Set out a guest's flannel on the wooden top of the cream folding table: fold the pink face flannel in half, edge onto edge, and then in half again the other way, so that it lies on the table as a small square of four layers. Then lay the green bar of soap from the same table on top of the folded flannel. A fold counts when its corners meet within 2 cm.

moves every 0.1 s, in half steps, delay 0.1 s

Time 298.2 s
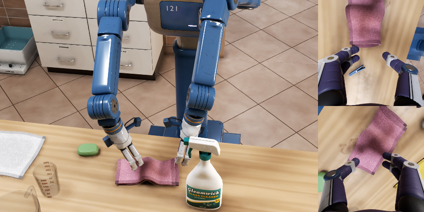C541 R466760490525597503552489415054t500464646i512534646m488535647e459670567 L506758492476597501510502599054t500536646i512465647m488464647e541651560

R493528536512530493500 L466514496497508510500
R494530538512532493500 L466514496497508510500
R496528537512532493500 L466514499496508508500
R496528537513530490500 L467512500496510508500
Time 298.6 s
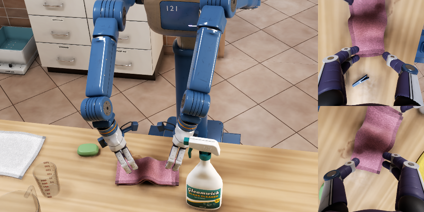C541 R464762490530595501531491406054t500464646i512534646m488535647e456670567 L500761490470595501515504599054t500536646i512465647m488464647e540657558

R496526537511530491500 L466512499496510508500
R496524534511524494500 L473510501499506508500
R499520531509518495500 L481506502498504507500
R502518532508510497500 L491502505
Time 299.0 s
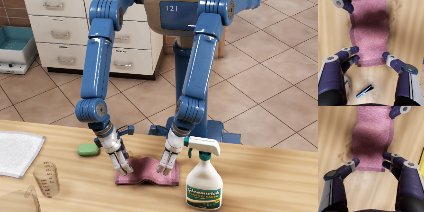C541 R462765490534594498513493401054t500464646i512534646m488535647e453670567 L493764489466594501520506598054t500536646i512465647m488464647e538662556

hold
hold
hold
hold
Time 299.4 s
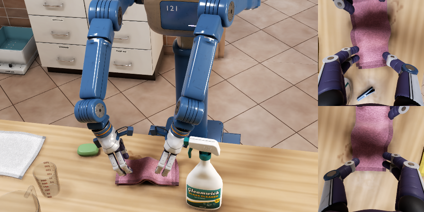C541 R462765490535594497509493401054t500464646i512534646m488535647e452670568 L493765488465594500521507598054t500536646i512465647m488464647e538663556

hold
L499496506
hold
L499496508
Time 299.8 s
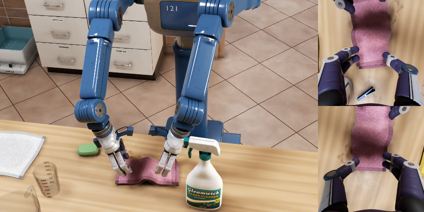C541 R462765490535594497509493401054t500464646i512534646m488535647e453670568 L493765488465594500520508598054t500536646i512465647m488464647e538663556

hold
hold
R510526533507494499500 L496510508
R516538536509490498500 L495522507501498502500
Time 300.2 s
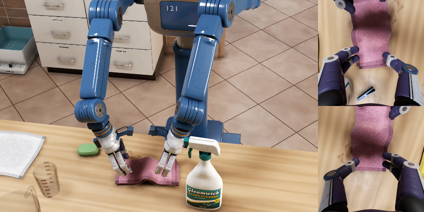C541 R462765490535594497510493401054t500464646i512534646m488535647e453670568 L493765488465594500520508598054t500536646i512465647m488464647e538663556

R514544537509490498500 L496528508
R510540538 L498522507
R508536539 L500518510
R507532541506498498500 L502514512
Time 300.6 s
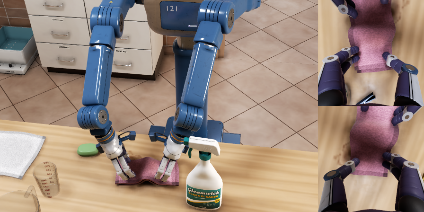C541 R464771490535594499515494401054t500464646i512534646m488535647e453675566 L492770487465594500519507598054t500536646i512465647m488464647e538668555

R507524541 L502508512
R507522541509500498500 Lm500501500
Lt500501500
hold
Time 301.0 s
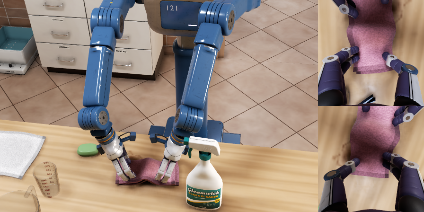C541 R464772490535594499516493401053t500465645i512534646m488535646e453677566 L492772487465594500519507598054t500535646i512465647m488464647e538669554

hold
R505522539508500497500t500499500 L499502511
R507524538509502495500 L499502511501500502500
R508524539509502493500 L497502512501502504500
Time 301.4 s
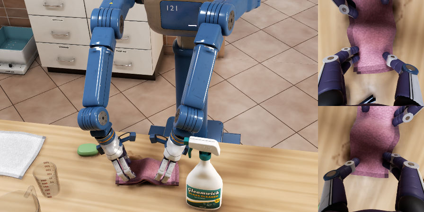C541 R464772490536593499516493402054t500464645i512534646m488535646e453677566 L492772487465594500519507598054t500536645i512465647m488465647e538670554

R510524541508502491500 L494502512501502507500
R511524540508502491500m500501501 L493502511502502509500
R513522538508502491500 L493500511502502509500
R514522540508502491500 L494502512500502510500
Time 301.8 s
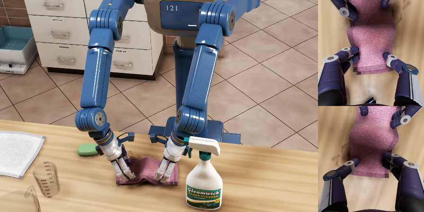C541 R464772490539592499514492401054t500464645i512534646m488534646e452678566 L491772487461592500519508598054t500536645i512465647m488465647e539670554

R514524540510504490500t500500501 L494502512500502510500
R514522540510504490500 L493500511502502509500t500501500
R512524541510502490500 L493500511502502509500
R514524543508502491500m500502500 L493500511502502509500
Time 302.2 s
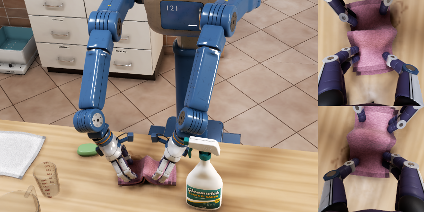C541 R465772490544590498512492401054t500464646i512534646m488534647e451680566 L490772488456590501520509598054t500536645i512465647m488465647e539670553

R514524543508504491500 L493500511500502510500
R515524542510504490500 L493500511500502510500
R514522540508502488500 L494500512502500509500
R514524540507502489500 L493500511501500507500
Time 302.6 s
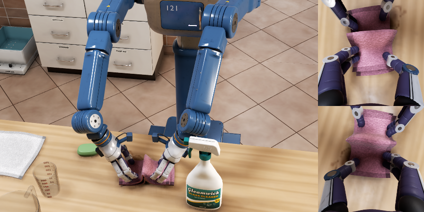C541 R466772490549587497510491401054t500464646i512534646m488535647e450680566 L489772488451587502520510597054t500536645i512465647m488465647e540671552

R512522541508502491500 L493500511501502507500
R514522540508504491500 L493500511500502510500
R514522540508504491500t500499500 L493500511500502510500
R515522539508502488500 L493500511500502510500
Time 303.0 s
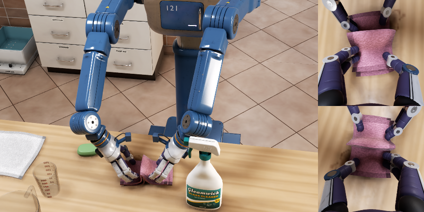C541 R467772490553585496508490401054t500464646i512534646m488535646e449681566 L487772488447585502520510597054t500536645i512465647m488465647e541672552

R514522540507502489500 L493500511501502507500
R511522540
R511522540509502495500t500499500m500500501 Lm500499500
Lt500500501
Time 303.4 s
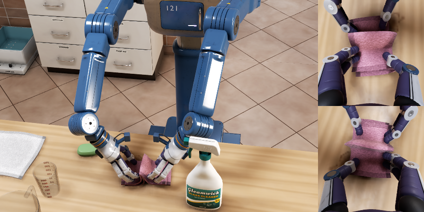C541 R468772490556582495506490401054t500464646i512534646m488535646e448682566 L486772488444583503520511597054t500536645i512465647m488465647e542672552

hold
R510518541 L499496508
R504504540 L506482508
R498488540507500499500m500501500 L513468507500500503500
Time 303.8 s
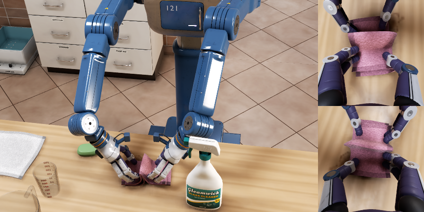C541 R468771489557582495506490401054t500463645i512534646m488535647e448683566 L487771488444583503521511597054t500536646i512465647m488465647e542672552

R497482541507494502500 L519462508
R499482544505488506500t500501500m500500499 L519464511501500502500t500500499
R505490545505484509500 L522470511504498502500
R506496543503480510500 L526474513504498502500
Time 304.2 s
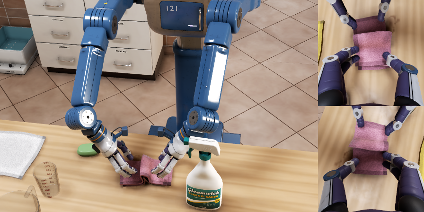C541 R465765489553584496512488401055t500463646i512534646m488535647e448677567 L490765488443582503520510597054t500536646i512465647m488465647e544666552

R508502542503476513500 L534480514504496502500
R511500543502474516500 L538480513506494501500
R512500544501470517500 L540480515507494502500
R512500544501470517500 L540480515507496502500
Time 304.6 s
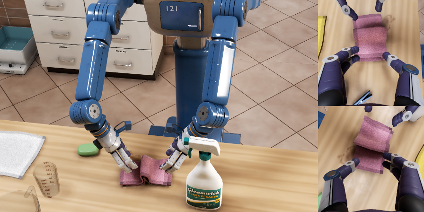C541 R466761490544590501530486406054t500464646i512534646m488535646e451673567 L497761489443582504516507598054t500536645i512465647m488465647e547661553

R511504543501470517500 L537484514506496501500
R511504540501468517500 L534484514506496501500
R512508541501468514500 L534484514505496503500
R514510540501468514500 L534484514505498503500
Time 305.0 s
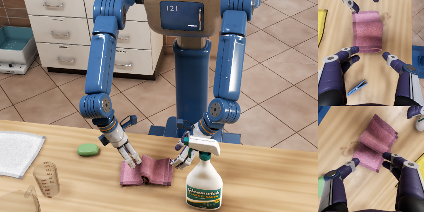C541 R466758490531595504552486415054t500464646i512534646m488535646e456669567 L505758491442581505513503599054t500536645i512465647m488465647e553657553

R514512540503468513500 L531486514504498505500
R515512539502466512500 L527488512502500506500
R514514540503466510500 L526490513502502506500
R515518539503466510500 L524488511501502504500
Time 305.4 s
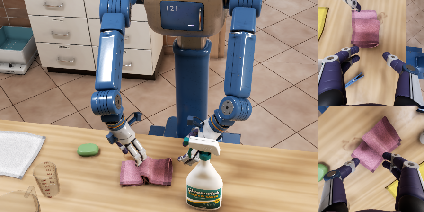C541 R468756491520598505571489430054t500464646i512534646m488535646e461668568 L511756493439579507512501599054t500536645i512465647m488465647e558654553

R515520539505464509500 L523490513502502506500
R517520538503464508500 L523490513501504507500
R517520538503464508500 L523492513501504507500
R517520538505466506500 L523490510501504507500
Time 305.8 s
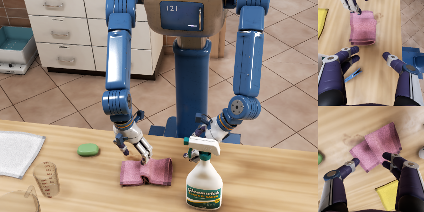C541 R471757491512599506587492451054t500464646i512534646m488535646e465668568 L516754494436576509514501599054t500536645i512465647m488465647e563653553

R515520539506466508500 L522490511501504507500
R514522537505464506500 L523490513501504507500
R515522539505464506500 L523490513501504507500
R513520538505468506500 L522492511501504507500
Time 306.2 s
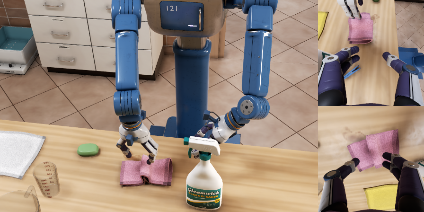C541 R474758490505600506597497474054t500464646i512534646m488535646e469669567 L520753496432573511517501599054t500536645i512465647m488465647e568652552

R510518538505476506500 L517492509
R507518538505484503500 L512494506501502502500
hold
R499516537507496499500 L501498504
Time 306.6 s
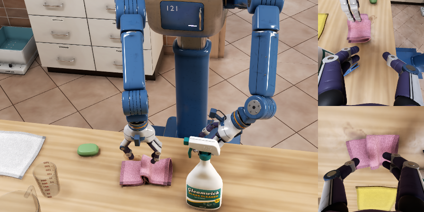C541 R476758490501600505599500489054t500464646i512534646m488535646e472670568 L523752497431571513519500598054t500536645i512465647m488465647e572652552

hold
hold
R504534540509496498500
R508552539506492495500
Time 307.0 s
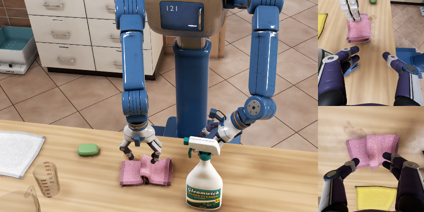C541 R476758490501600505600500490054t500464646i512534646m488535646e472670568 L523752497431571513519500598054t500536645i512465647m488465647e572652552

R507560541506492495500
R503552539508494497500
R501548540
R500542541
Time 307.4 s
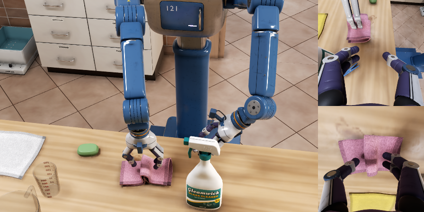C541 R478766490503600506600497495054t500464646i512534646m488535646e471675566 L523752497431571513519500598054t500536645i512465647m488465647e572652552

R500530541
hold
hold
hold
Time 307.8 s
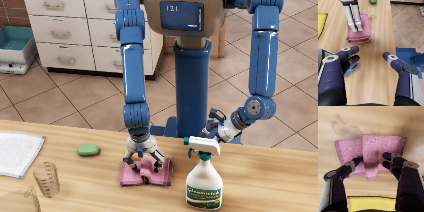C541 R478769490504600506600497495054t500464646i512534646m488535646e471679566 L523752497431571513519500598054t500536645i512465647m488465647e572652552

hold
hold
R499514544
hold
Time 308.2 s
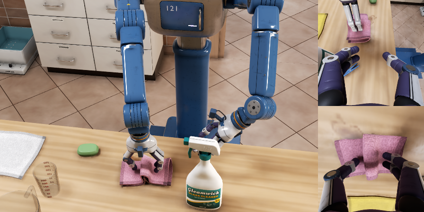C541 R478769490503600506600497495054t500464646i512534646m488535646e471679566 L523752497431571513519500598054t500536645i512465647m488465647e572652552

R499514544
hold
hold
Rt500505500i500495500m500495500
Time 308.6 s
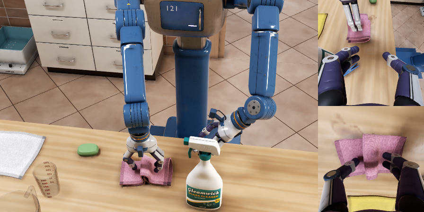C541 R478769490503600506600497495054t500464646i512534646m488535646e471679566 L523752497431571513519500598054t500536645i512465647m488465647e572652552

hold
Rt500505500
Rt500505500i500495500m500495500
Rt500505500i500495500m500495500
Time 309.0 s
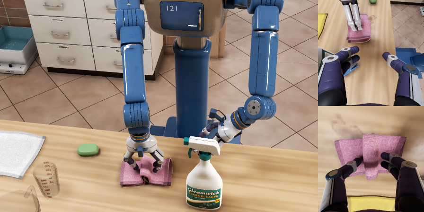C541 R478769490503600506600497495045t500469646i512530646m488531646e471679566 L523752497431571513519500598054t500536645i512465647m488465647e572652552

Rt500505500i500495500m500495500
Rt500505500i500495500m500495500
Rt500505500i500495500m500495500
Rt500505500i500495500m500495500
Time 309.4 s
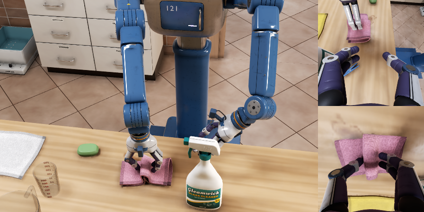C541 R478769490503600506600497495034t500474646i512525646m488525646e471679566 L523752497431571513519500598054t500536645i512465647m488465647e572652552

Rt500505500i500495500m500495500
Rt500505500i500495500m500495500
Rt500505500i500495500m500495500
Rt500505500i500495500m500495500
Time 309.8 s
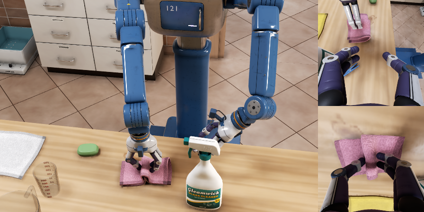C541 R478769490503600506600497495023t500480646i512520647m488520647e471679566 L523752497431571513519500598054t500536645i512465647m488465647e572652552

Rt500506500i500494500m500495500
Rt500506500m500495500
Rt500507499i500493499m500494500
Rt500502499i500492499m500494500
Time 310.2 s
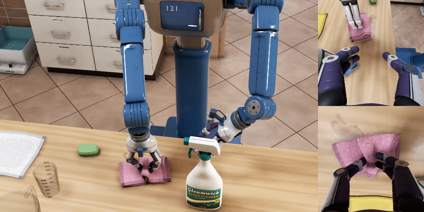C541 R478769490503600506600497495018t500482647i512518648m488517647e471679566 L523752497431571513519500598054t500536645i512465647m488465647e572652552

Ri500491499m500493499
Rt500504498i500496498m500496498
Rt500509497i500494497m500495497
Rt500512496i500494496m500494497
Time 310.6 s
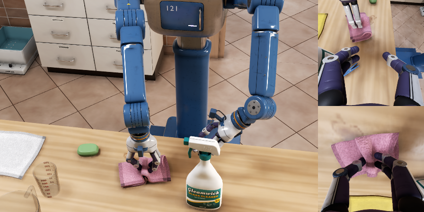C541 R478769490504600506600497495018t500481647i512516648m488515647e471679566 L523752497431571513519500598054t500536645i512465647m488465647e572652552

Ri500493497
hold
Rt500509497
hold
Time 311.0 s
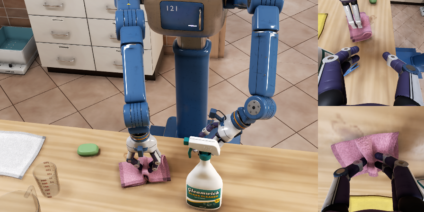C541 R478769490503600506600497495016t500483646i512517647m488515647e471679566 L523752497431571513519500598054t500536645i512465647m488465647e572652552

hold
hold
hold
R499518547
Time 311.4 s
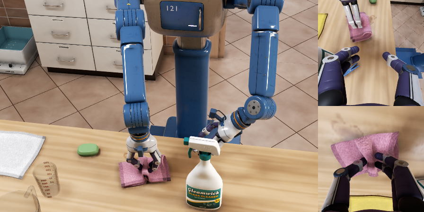C541 R478769490503600506600497495016t500483646i512517647m488515647e471679566 L523752497431571513519500598054t500536645i512465647m488465647e572652552

hold
hold
hold
R499500544508502497500
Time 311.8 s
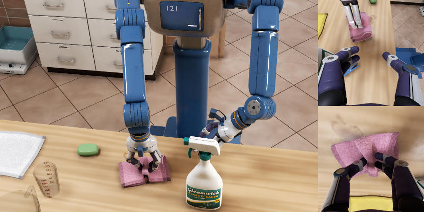C541 R478769490503600505600497495016t500483646i512517647m488515647e471678566 L523752497431571513519500598054t500536645i512465647m488465647e572652552

R501484543506506495500
R500472541507508492500
R502472542507508492500
R504472540507506489500
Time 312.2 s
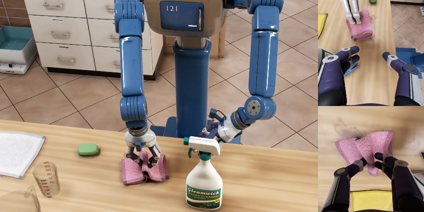C541 R478762490508600504599493491014t500484646i512516647m488515647e471673567 L523752497431571513519500598054t500536645i512465647m488465647e572653552

R508470539507504487500
R511472537508502484500
R512472534506502482500
R510480533505500483500
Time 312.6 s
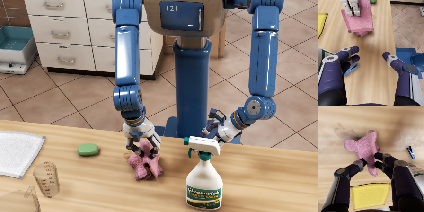C541 R480753490517598503598483489014t500485646i512516647m488515646e470665569 L523752497431571513519500598054t500536645i512465647m488465647e572653552

R509486531504500486500
R506496531
hold
hold
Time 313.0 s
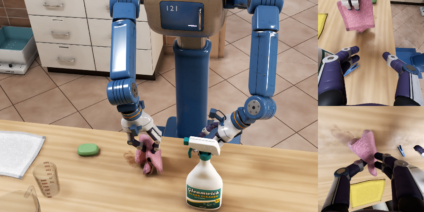C541 R482748490524597502596476489013t500485646i512516647m488514646e468661570 L523752497431571513519500598054t500536645i512465647m488465647e572653552

hold
hold
hold
R501514527
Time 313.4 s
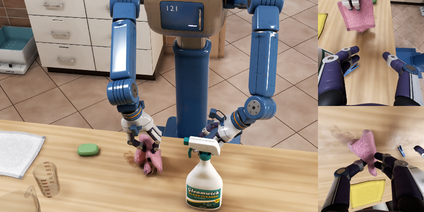C541 R482748490524597502596476488013t500485646i512516647m488514646e468661570 L523752497431571513519500598054t500536645i512465647m488465647e572652552

hold
R501512527
hold
hold
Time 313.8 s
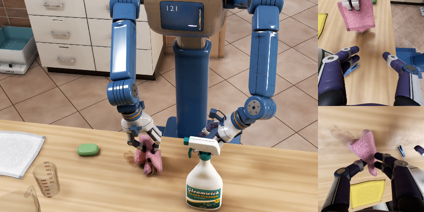C541 R482748490524597502596476488013t500485646i512516647m488514646e468661570 L523752497431571513519500598054t500536645i512465647m488465647e572652552

hold
R506510526504502492500
R507506525502502486500
R506504523501504482500
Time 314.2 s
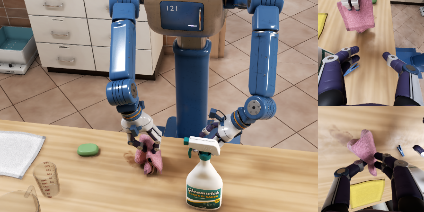C541 R482748490527596501595473488013t500485646i512516647m488514646e468661570 L523752497431571513519500598054t500536645i512465647m488465647e572652552

R507502522501504482500
R507502522501504482500
R508502519501504482500
R509502518499504480500
